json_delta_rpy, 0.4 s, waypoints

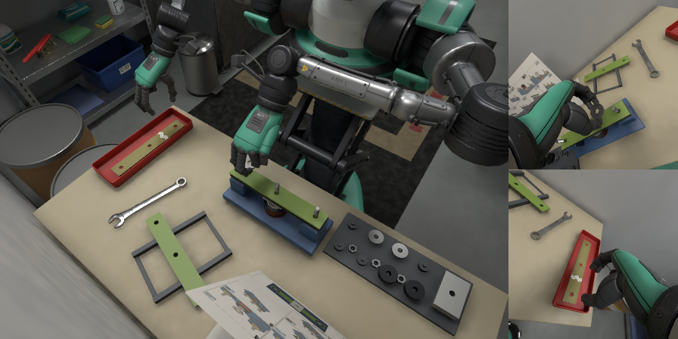R 401 -338 953, 0 1 -100, 98 -20 0, 54, tips 14 12 125, 23 81 125, 7 82 125, -10 40 66, -22 39 59. L 447 8 999, -1 1 -100, -100 0 1, 24, tips 15 -26 124, 24 -67 125, 6 -64 125, -10 -43 56, -22 -42 51. Base. Camera 772 282 1542, -46 -38 -80, -60 80 -3

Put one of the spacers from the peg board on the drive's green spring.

{"right": {"position": {"x": -0.5, "y": 0.4, "z": 0.0}, "thumb": {"thumb_x": 0.1, "thumb_y": 0.1, "thumb_z": 0.0}, "index": {"index_x": -0.1, "index_y": -0.4, "index_z": 0.0}, "middle": {"middle_x": -0.1, "middle_y": 0.4, "middle_z": 0.1}, "ring": {"ring_x": 0.0, "ring_y": 0.2, "ring_z": -0.6}, "little": {"little_x": 0.5, "little_y": 0.3, "little_z": 0.1}}, "left": {"position": {"x": 2.6, "y": -14.9, "z": -11.0}, "rotation": {"roll": -0.3, "pitch": -0.5, "yaw": -0.7}, "grip": 0.10, "thumb": {"thumb_x": 2.0, "thumb_y": -15.7, "thumb_z": -3.9}, "index": {"index_x": -1.1, "index_y": 9.5, "index_z": -2.7}, "middle": {"middle_x": -0.1, "middle_y": 5.1, "middle_z": -1.9}, "ring": {"ring_x": 0.2, "ring_y": 0.4, "ring_z": 0.1}, "little": {"little_x": 0.5, "little_y": 0.3, "little_z": 0.3}}, "base": {"forward": 0.2, "left": -0.1, "turn_left": 0.0}}
